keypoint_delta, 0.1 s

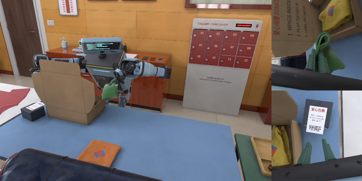R -711 592 1342, -5 95 -30, -99 0 15, 29. L -177 546 1306, -68 52 -51, 42 86 31, 9. Base. Camera 1536, 0 41 91, 100 -1 0

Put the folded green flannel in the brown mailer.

R500500500500501500500501500 L465498496502500500505508503 B500500500
